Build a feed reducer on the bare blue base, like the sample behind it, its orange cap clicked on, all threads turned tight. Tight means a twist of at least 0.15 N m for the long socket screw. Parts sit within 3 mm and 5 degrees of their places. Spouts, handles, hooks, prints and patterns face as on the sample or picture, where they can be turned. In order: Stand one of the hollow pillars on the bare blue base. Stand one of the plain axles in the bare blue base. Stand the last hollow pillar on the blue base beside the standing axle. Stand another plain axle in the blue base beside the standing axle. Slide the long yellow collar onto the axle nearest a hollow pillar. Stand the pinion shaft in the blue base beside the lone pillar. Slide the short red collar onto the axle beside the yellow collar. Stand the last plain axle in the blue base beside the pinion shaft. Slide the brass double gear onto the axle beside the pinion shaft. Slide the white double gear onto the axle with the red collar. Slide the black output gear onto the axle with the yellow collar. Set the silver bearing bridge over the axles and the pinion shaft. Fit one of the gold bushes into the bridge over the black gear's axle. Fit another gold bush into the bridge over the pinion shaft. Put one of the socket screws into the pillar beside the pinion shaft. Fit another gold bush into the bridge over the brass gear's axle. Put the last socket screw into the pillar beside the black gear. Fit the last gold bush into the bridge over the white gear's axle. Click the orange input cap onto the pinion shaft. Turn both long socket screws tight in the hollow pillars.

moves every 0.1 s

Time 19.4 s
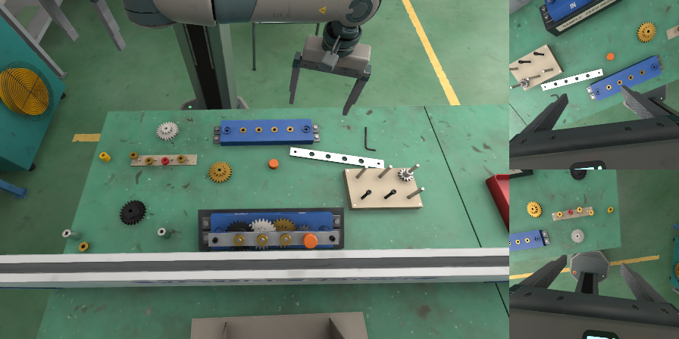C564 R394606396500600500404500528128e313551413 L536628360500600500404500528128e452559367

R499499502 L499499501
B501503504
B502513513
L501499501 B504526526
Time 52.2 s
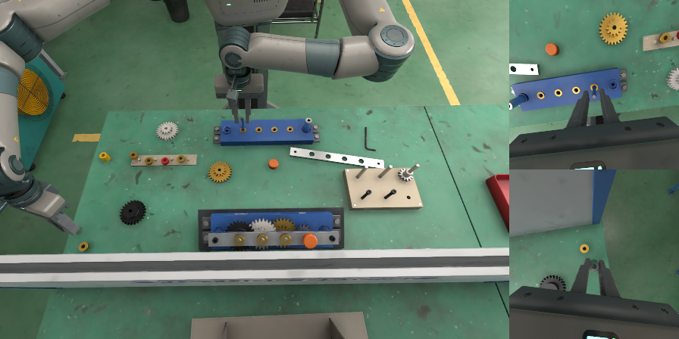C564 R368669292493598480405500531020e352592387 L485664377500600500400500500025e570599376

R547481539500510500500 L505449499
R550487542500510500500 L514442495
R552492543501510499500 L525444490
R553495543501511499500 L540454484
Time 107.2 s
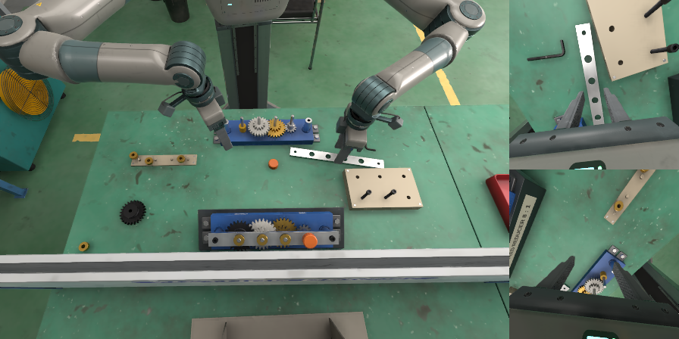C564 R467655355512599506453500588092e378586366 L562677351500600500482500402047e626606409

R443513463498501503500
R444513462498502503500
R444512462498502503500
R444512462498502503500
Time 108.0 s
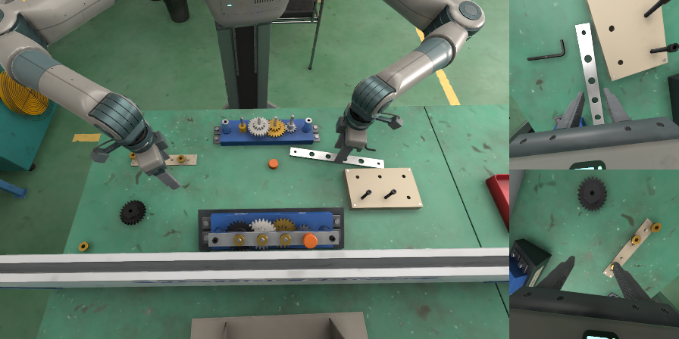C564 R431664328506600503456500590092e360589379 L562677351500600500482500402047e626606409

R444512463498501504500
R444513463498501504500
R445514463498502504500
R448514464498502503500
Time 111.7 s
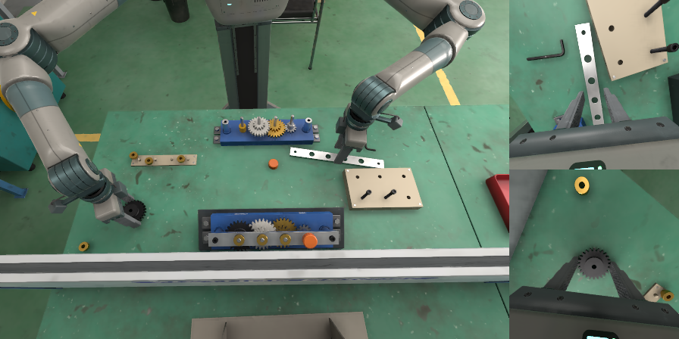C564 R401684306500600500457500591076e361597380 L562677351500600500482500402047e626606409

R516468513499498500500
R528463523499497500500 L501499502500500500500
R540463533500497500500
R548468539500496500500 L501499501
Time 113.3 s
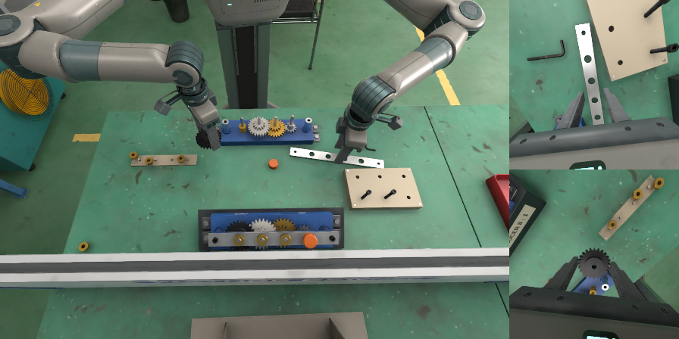C564 R460658356500600500444500583076e376586368 L562677351500600500482500402047e626606408

R554486546500496500500e552493472
R554488545501496500500e556496473
R549493541e554499477
R541499536501497500500e549501481
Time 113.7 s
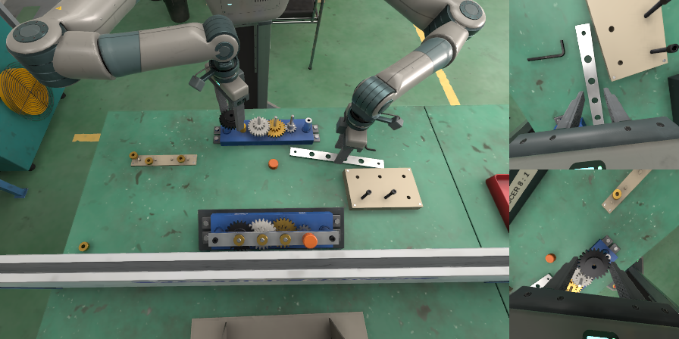C564 R479654372499600500440500580076e394584359 L563677351500600500482500402047e626606408

R528506525
R516511516
R507509507500499499500
hold
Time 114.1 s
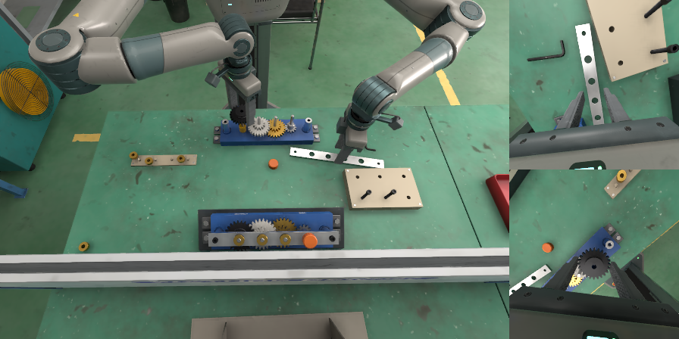C564 R485658377500600500439499579076e403586356 L563677351500600500482500402047e626606408

hold
R499498501
hold
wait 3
R498498501
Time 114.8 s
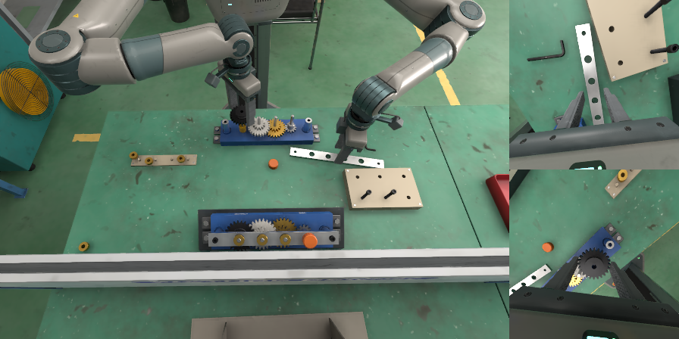C564 R485658377500600500438500579076e403586356 L563677351500600500482500402047e626606408

hold
hold
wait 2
R500500500500501500500 L499504502
R500502500 L500509503
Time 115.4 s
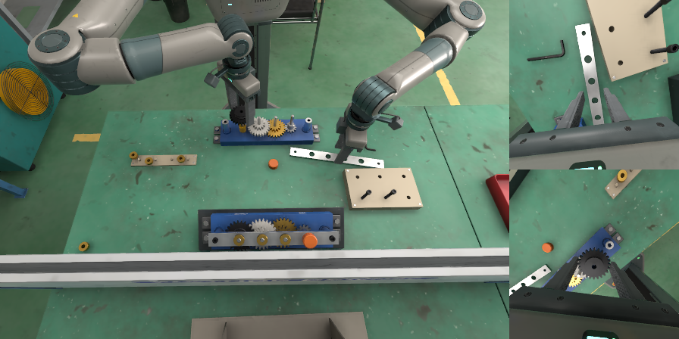C564 R484658377500600500438500579076e402586356 L563677351500600500482500402047e626606408

R499505500 L500512503
R499507501 L500511503
R499509502 L500509502
R499511502 L499508501
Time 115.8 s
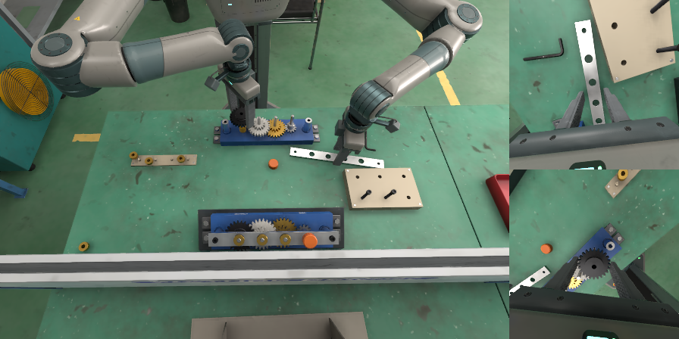C564 R484661377500600500439500579076e402588356 L563681352500600500482500402047e626608409

R500517501 L499508501
R500522501 L499508501
R500521501 L500506501
R499516501 L500504501500500500460
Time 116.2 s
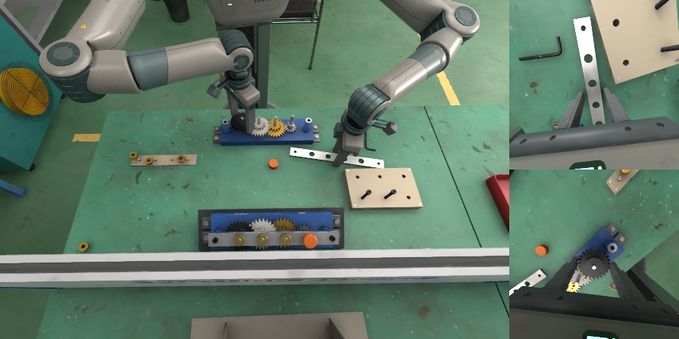C564 R484666377500600500439500579076e402593357 L563684352500600500482500402047e625609409

R499511501 L500501501500500500460
R499508501 L499500501500500500460
R499505501 L499500501500500500490
L499500501500500500490
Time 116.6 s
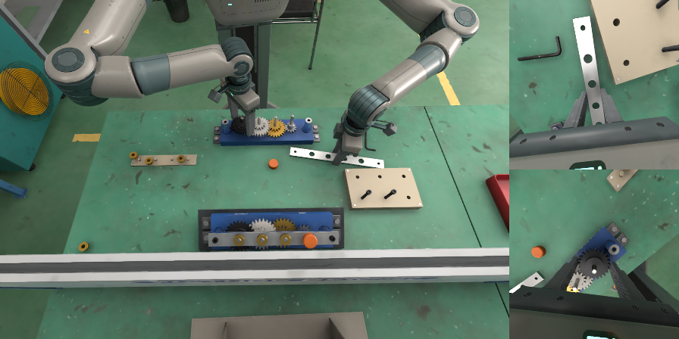C564 R484671377500600500439500579076e402596357 L563685352500600500482500402031e625610409

L500500501500500500490
hold
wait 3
R500502501500500500516 L499493501500499500500
R499500501 L499485501
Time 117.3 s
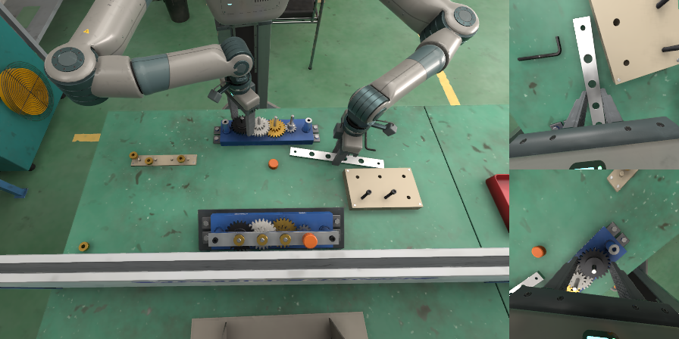C564 R484671377500600500439500579076e402596357 L563685352500600500482500402031e625610409

R499491501 L496473502500498500500
R496478499499499501500 L492464504
R487468491499498501500e489475502 L485459508500498500500
R474464481499496502500e474471507 L479459511500497500500
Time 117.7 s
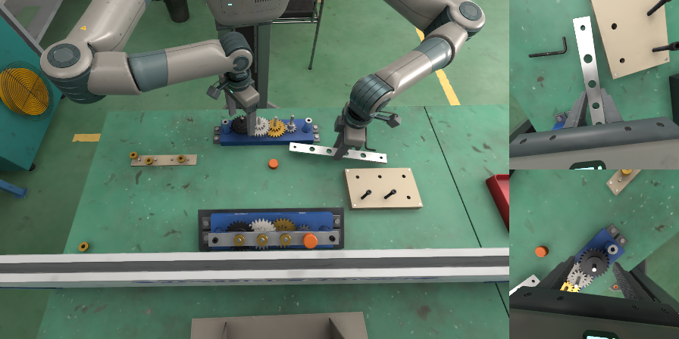C564 R483666376499600499438500579092e401592357 L561675353500600500484500401031e625605408

R461471469499496502500e459474513 L473463514500497500500
R451480462498495502500e451482519 L467468515500497500500
R445492457498495502500e448492523 L463474518500497500500
R443498455498495502500e450495525 L461475518500497500500
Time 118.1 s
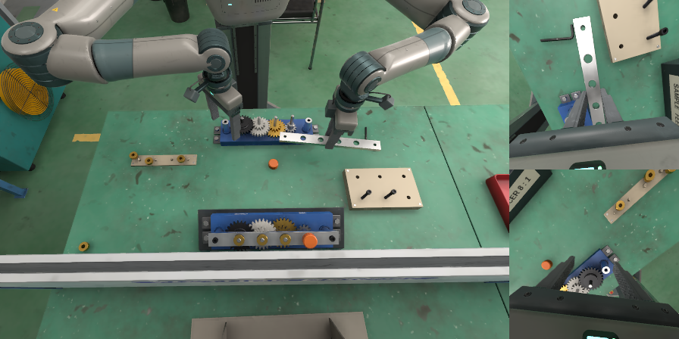C564 R469659364498600498434500575092e386585362 L551664357500600500488500401031e622601404

R443503455498495503500 L460480520501497500500
R443506455498495503460 L460483520500497500500
R444506455497495503460 L459486520500497500500
R444507455497495502460 L459487520500497500500
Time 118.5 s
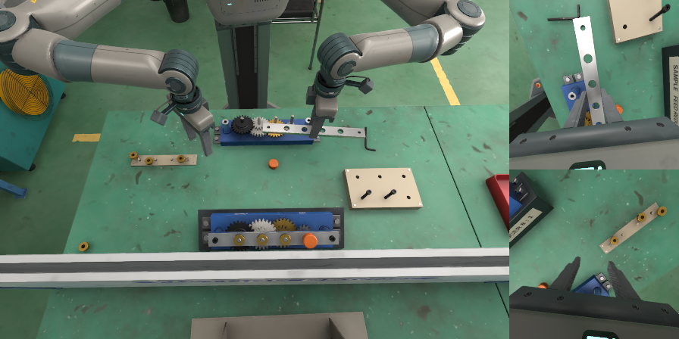C564 R451660349495600496430500571052e372585370 L538659363500600500491500400031e615599397

R444507456497494502500 L458488521501497500500
R443507455497494502500 L458488521501497500500
R444506455497494503500e479498517 L458489521500497500500
R444506455497495503500 L458490521500497501500
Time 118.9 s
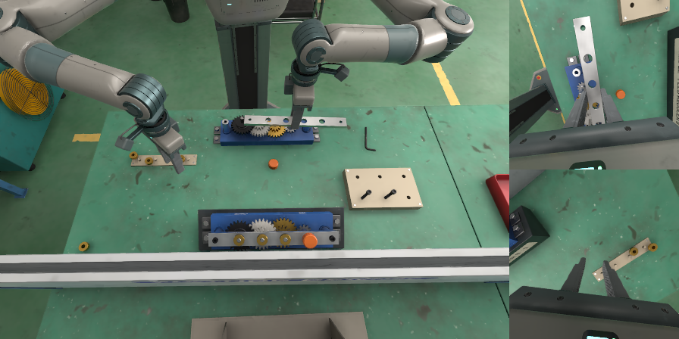C564 R433663333494600493425500567041e362586377 L524655369501600500495500400031e605598390

R445505455497495503500 L459492521500497501500
R445505455497495502500 L460494521500497501500
R445506456497495502500 L463499519500497500500
R445506455497495502500 L469504516
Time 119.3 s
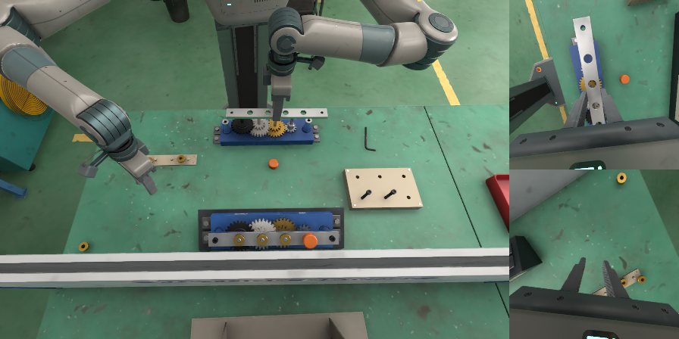C564 R417665320492599491422500563041e357586381 L511653374500600500498500400031e593598383

R445506455497495502500 L480508511
R446506455497495502500 L490510507
R446506455497494503500
R446506455496494503500 L500503502
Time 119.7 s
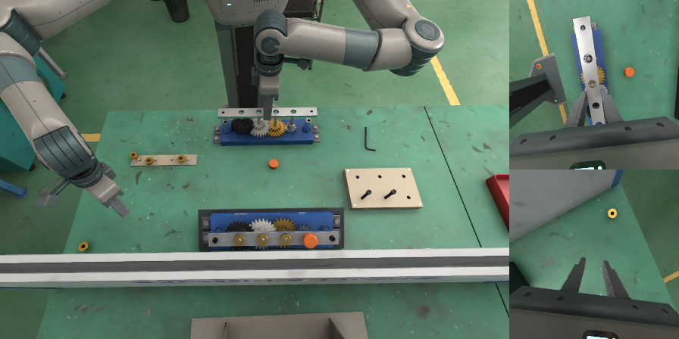C564 R396668302491599488418500557041e357588382 L504656378500600500499500400031e588601382

R446506455496494503500
R447507456496495502500e515505486
R451508460497496502500
R459508466497496502500
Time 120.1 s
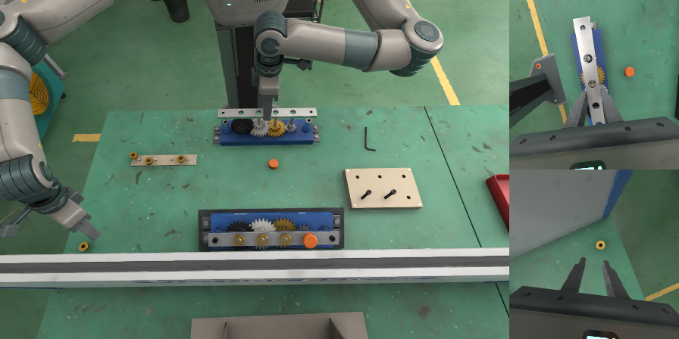C564 R379671287490598484415500552041e360589379 L504657377500600500499500400031e588601382

R472509475
R483510485498498501500
R493507493
hold
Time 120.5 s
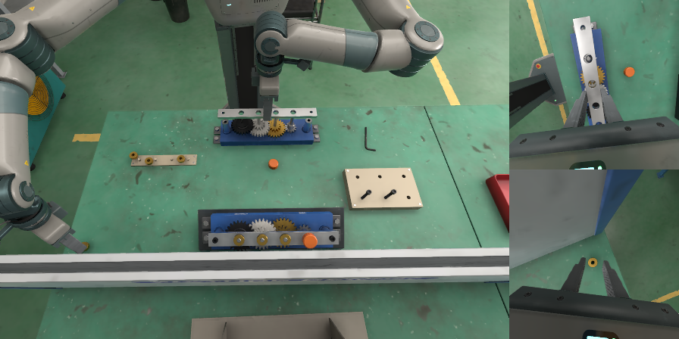C564 R371674280490598482413500550041e364592376 L504657377500600500499500400031e588601382

R501500500 L501499502500499500500
hold
hold
hold
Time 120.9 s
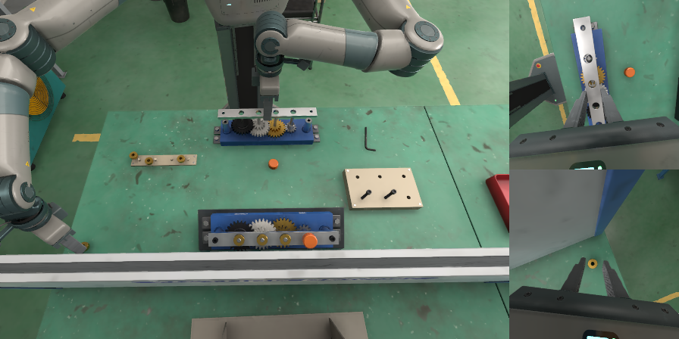C564 R371675280490598482413500550041e365592375 L504657378500600500500500400031e588601382

hold
hold
R503497502
L502499501
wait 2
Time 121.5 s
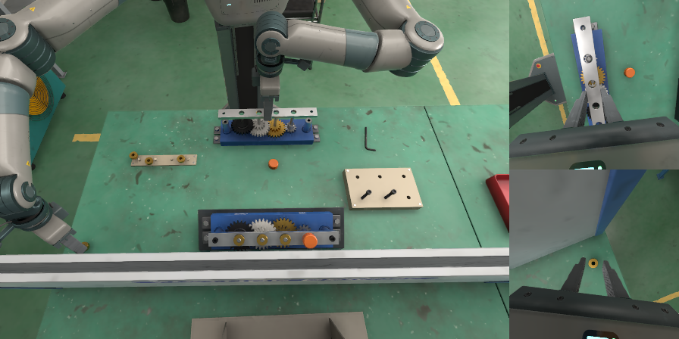C564 R371674280490598482413500550041e365592376 L505657378500600500500500400031e588601382

hold
hold
R501504501 L500500501
R501509501 L500501501
R502514501 L500504501
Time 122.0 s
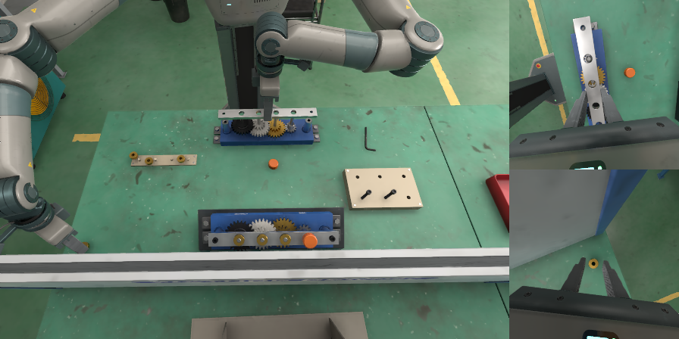C564 R371676280490598482413500550041e365592375 L505657377500600500500500400031e588601382

R501514501 L501506501
R501512501 L501509501
R500510501 L501511501
R501506501 L501511502
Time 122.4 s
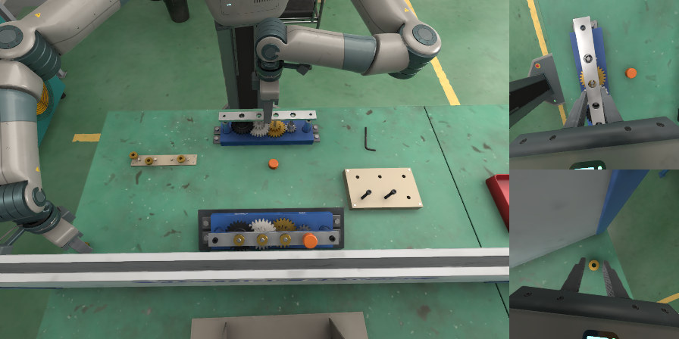C564 R371681280490598482413500550041e366595375 L505661377500600500500500400031e588603382

R501503501500499500460 L501511502
L500510501
L500510501
R501499502 L500507501
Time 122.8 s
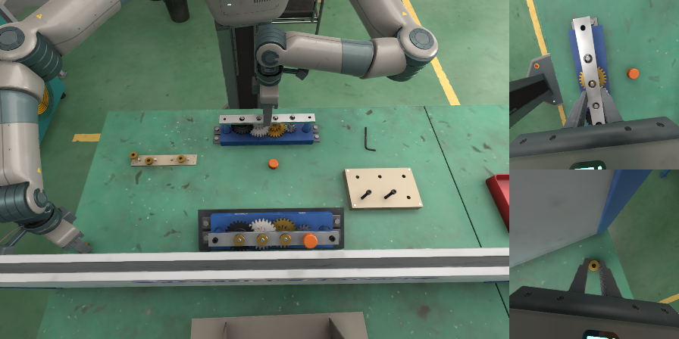C564 R371682280490598482413500549024e366596375 L505664377500600500500500400031e588606383

hold
hold
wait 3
R502489503 L501500501500500500516
R506479506 L502499501
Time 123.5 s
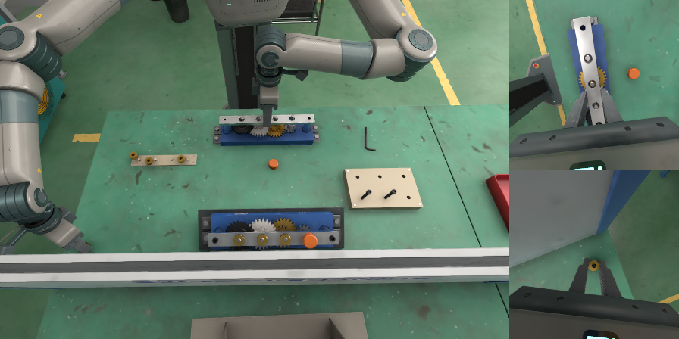C564 R371682280490598482413500549024e366595375 L504665377500600500500500400043e589607383

R517468514 L502490501500499500500
R529465525 L504479500500496500500
R542468535 L513468493500491500500
R549474542 L524464484500485500500
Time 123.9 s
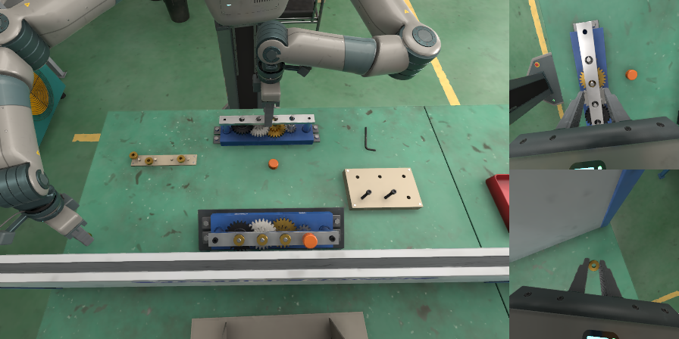C564 R379672286490598481413500549024e360590379 L506660377500600500504500400047e589604383

R554480545 L538468473500481500500
R556484547 L547477466500478500500e538481515
R556486547 L553487462500477500500
R556488547 L555494459499477500481
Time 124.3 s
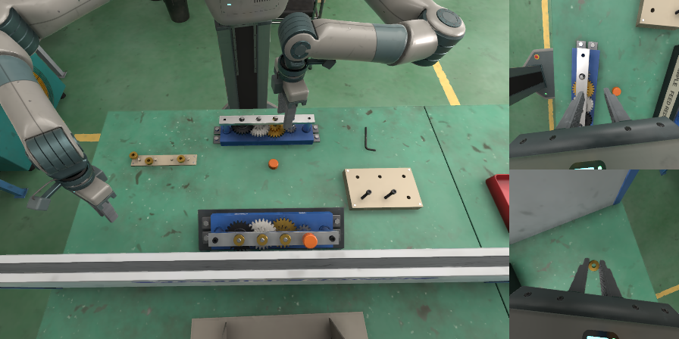C564 R396666301489598481413500549024e355587383 L519652367500600501527501404047e601597387

R556489548e502493497 L556499459499477500500
R556489547 L557502459499477500500
R557488548 L557503459500477500500
R557488548 L557503459500477500500
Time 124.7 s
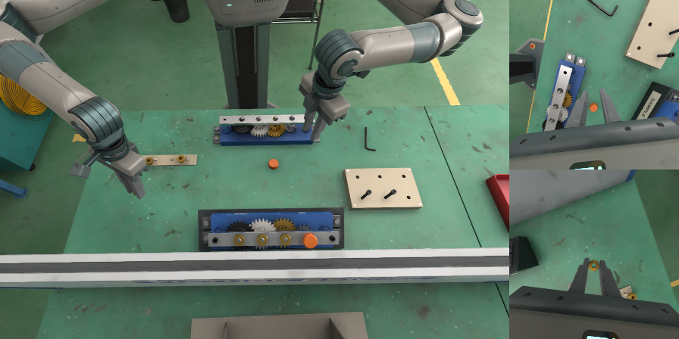C564 R414662316489598481413500549024e356585383 L538652353499600501551501414028e612596394

R557488547 L556503459499477499500
R556489547 L556503459499477499500
R557489547 L556503459499478499500
R557489548 L556503459499478500500
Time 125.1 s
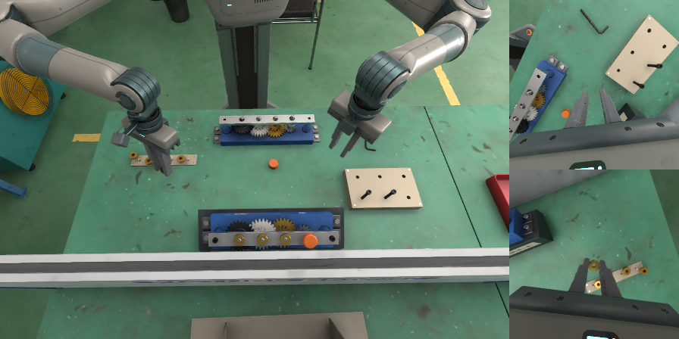C564 R431659331490598481413500549024e361584378 L556653340500600501572501430028e617596398

R557488548e534494473 L556504459499478500500
R556488547e540493471 L556504459499477500500
R556488547e544492470 L556504459499477499500
R555489547 L555505460499477499500
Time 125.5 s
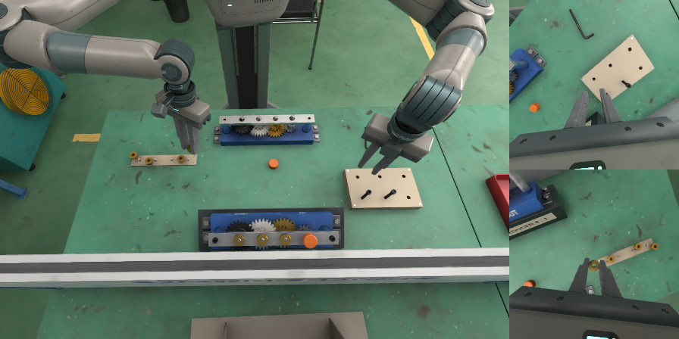C564 R450655347490598481413500549024e373581369 L575655326499600501587501451028e619596399

R555489547 L549506464499479499500
R555490547 L542507469499482499500
R555491547 L529508478499487499500
R554493547 L519509486499492499500
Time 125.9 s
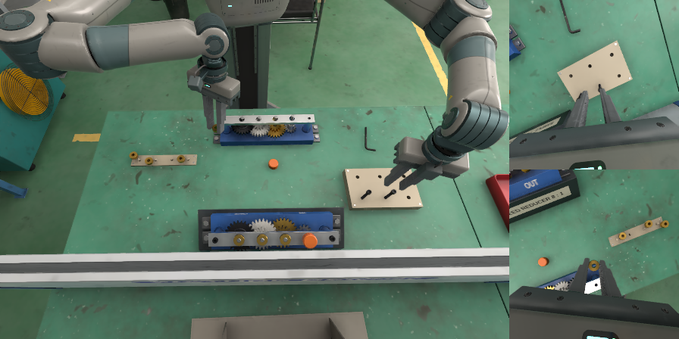C564 R468652362490598481413500549024e392580360 L590657316499600501596501471028e616595397

R549498543 L509507494499496499500
R542503537
R529509526
R516512515 L498499500
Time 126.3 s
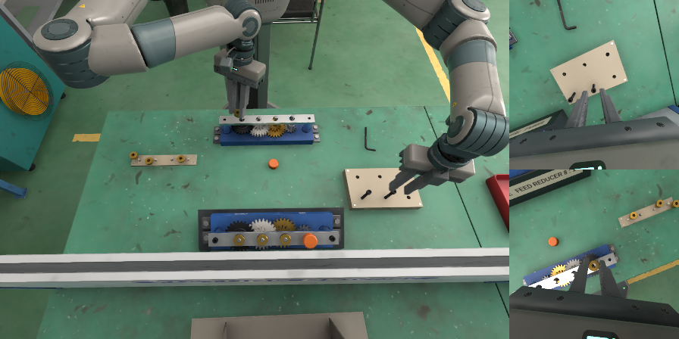C564 R482653375489598482413500549024e412581354 L593659314499600500597501474028e615596396

R506510507
R501506503
hold
hold
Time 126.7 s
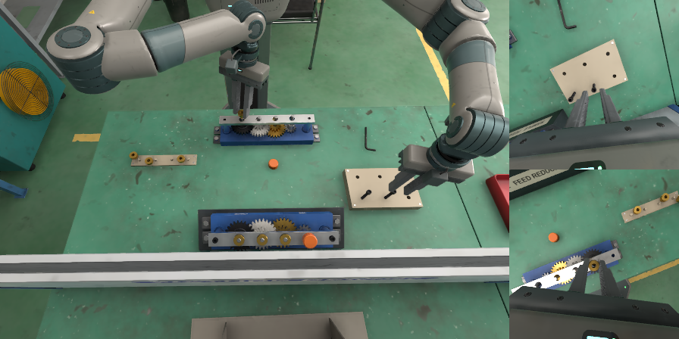C564 R484655376490598482413500549024e414583354 L592659314500600500597500474028e615596396

hold
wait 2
R498500500 L498498501
R497500500 L497498501
hold
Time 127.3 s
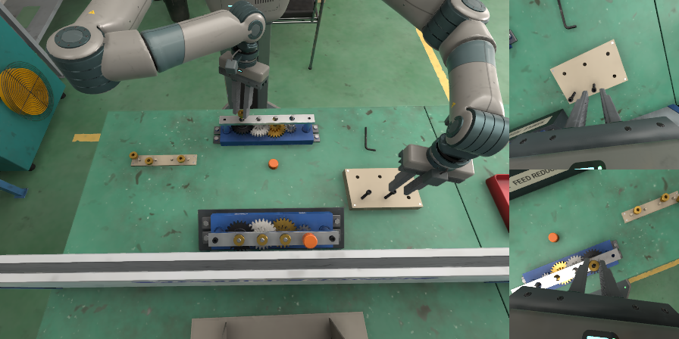C564 R484656376490598482413500549024e414583354 L592659314500600500597500474028e615596396

hold
hold
hold
R500500501500501500500
R501500500
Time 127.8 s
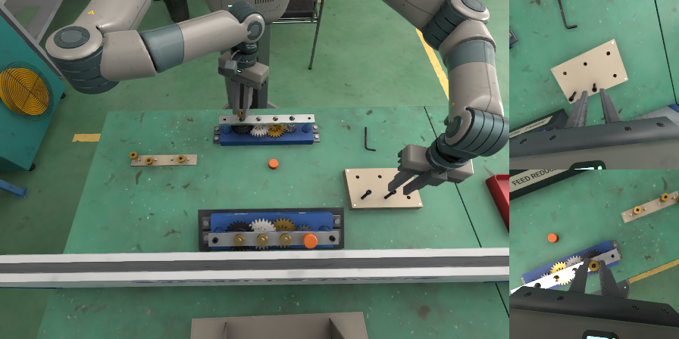C564 R483656376490598482413500549024e414583354 L592659314500600500597500474028e615596396

R501503500
R500505500
R499509501
R499511501
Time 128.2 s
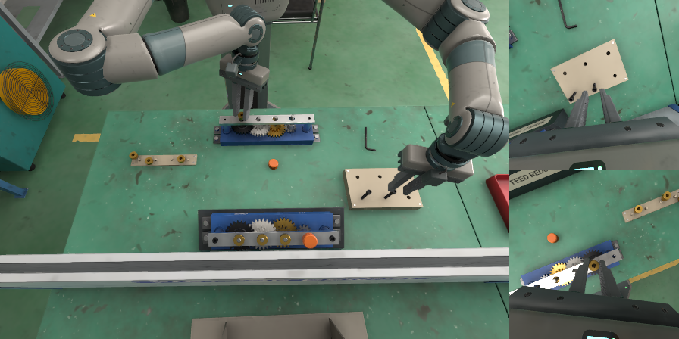C564 R484658376490598482413500550024e414584354 L592659314500600500597500474028e615596396

R499513502
R499514502
R499514501
R500514501
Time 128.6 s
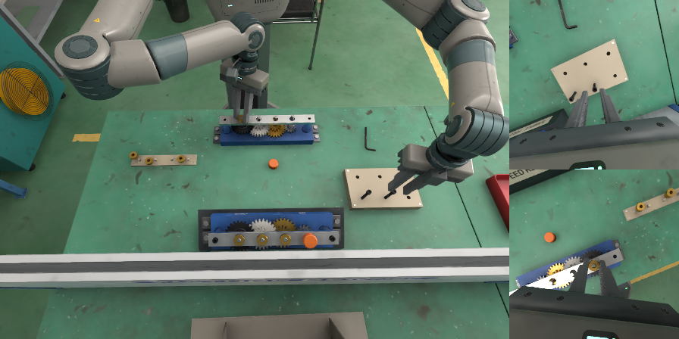C564 R484662376489598482413500550024e414588354 L592659314500600500597500474028e615596396

R500512501
R500510501500500500500
hold
hold
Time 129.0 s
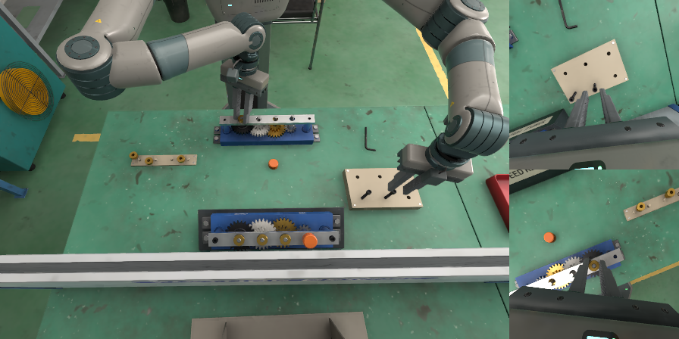C564 R484662376489598481413500550024e415588354 L592659314500600500597500474028e614596396

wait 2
R500505500
R500502500
R500501500
R500500501500500499517
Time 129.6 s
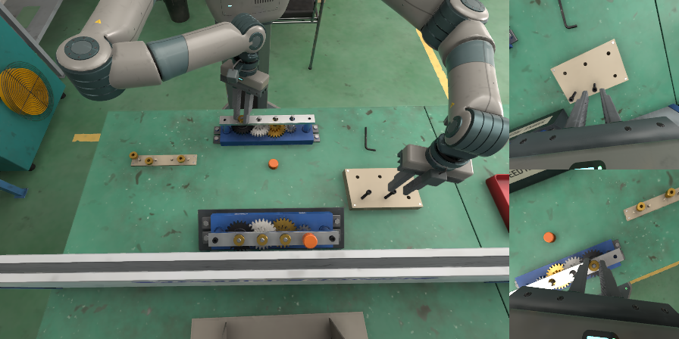C564 R484662376489598482413499550025e415588354 L592659313500600500597500474028e614596396

hold
hold
R499500501500500500500
R499499501
R499490501501499500500
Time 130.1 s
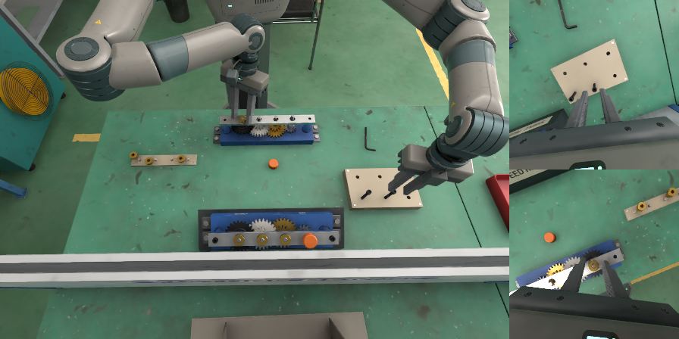C564 R484662376489598482413500550041e414588354 L592659314500600500597500474028e615596396

R496480500501498500500
R484471497501496499500
R468470495502493499500
R451478491503492498500
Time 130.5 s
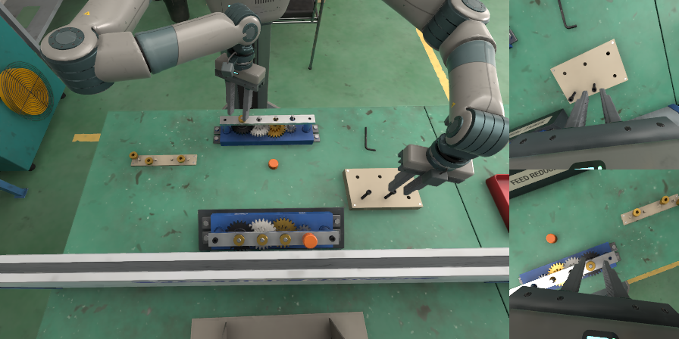C564 R480655375491598483411500546041e408583355 L592659313500600500597500474028e615596396

R440489489504490498500e419492529
R435501488504490498500
R434509487504490499500
R434513487503490499500
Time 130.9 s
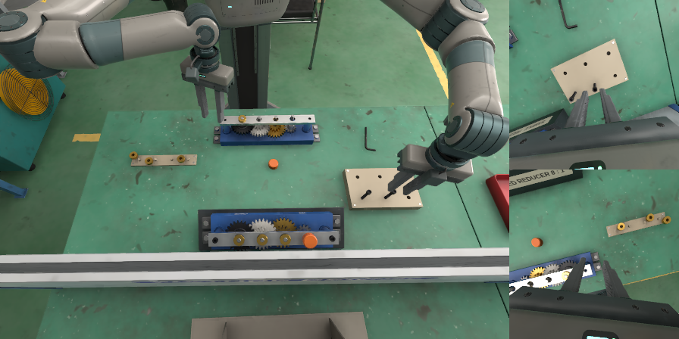C564 R460653370495599486407500536041e380582365 L592659313500600500597500474028e615596396

R435515487503490499500
R434515488503490499500e432508555
R435515488504490499500
R434515488504490500500
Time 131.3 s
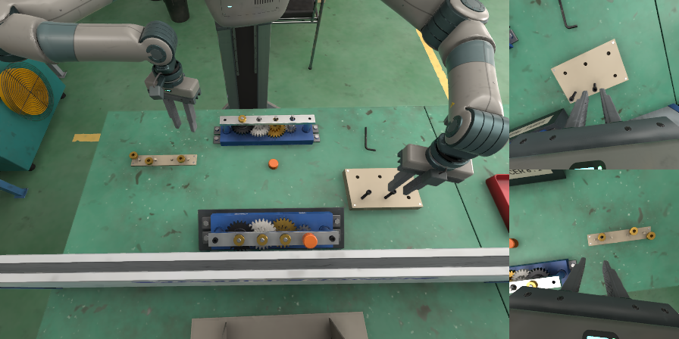C564 R439658365498599490403500525041e356585382 L592659313500600500597500474028e615596396

R435516487504490500500
R435516487503490500500
R435516487503490500500
R435516488503490500500
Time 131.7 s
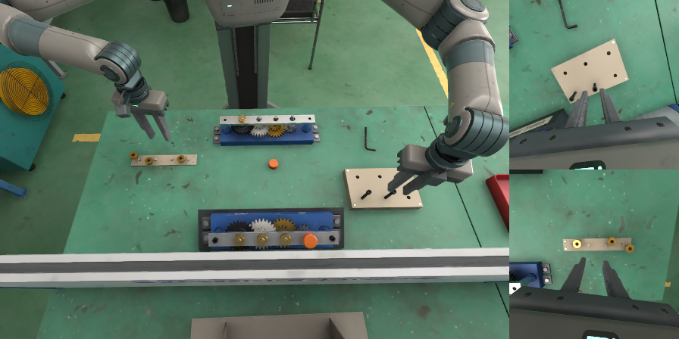C564 R417664360499600494401500514041e341587400 L592659313500600500597500474028e615596396

R436517489504490500500
R442516489503491500500
R451516491503492501500
R465515494502494501500
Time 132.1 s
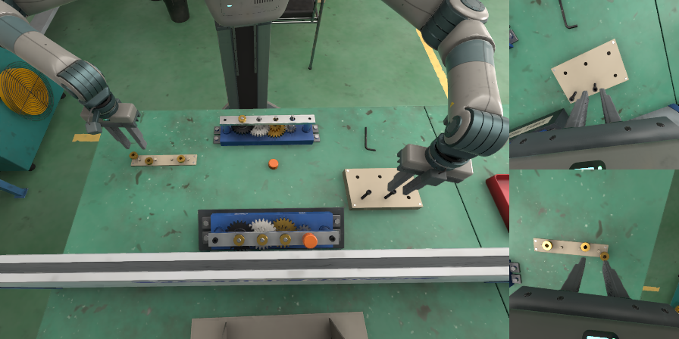C564 R398670356500600499400500503041e334589413 L592659314500600500597500474028e614596396

R479513497501496501500
R490509499
hold
hold
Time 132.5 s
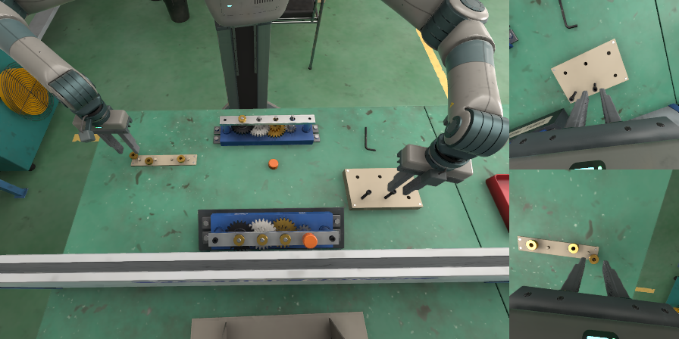C564 R392674355500600500400500500041e333589415 L592659313500600500597500474028e614596396

hold
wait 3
R502498501
hold
hold
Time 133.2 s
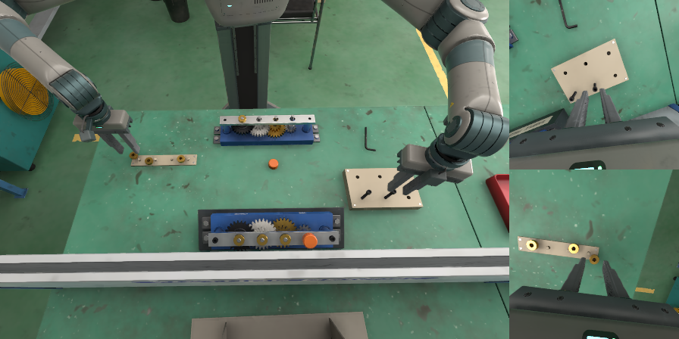C564 R392673355500600500400500500041e333589414 L592659313500600500597500474028e614596396

hold
R501499501
hold
R501500501
R500504500500499500500e502498495
R500509500
R500513500
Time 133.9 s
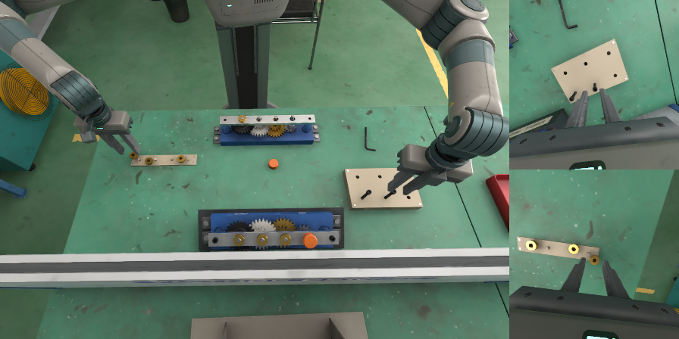C564 R392675355500600500400500499041e334589414 L592659313500600500597500474028e614596396

R500516501
R500514501
R500511501
R500507501
